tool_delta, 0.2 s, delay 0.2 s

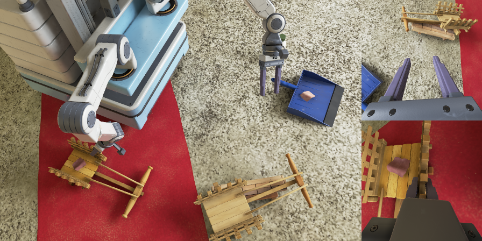R -522 1214 569, -61 79 5, 41 27 87, 16. L 226 968 668, -3 79 -61, -93 -25 -28, 48. Camera 1279, -9 86 50, 99 11 0

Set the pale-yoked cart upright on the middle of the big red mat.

R499501502499500500531 L500500500
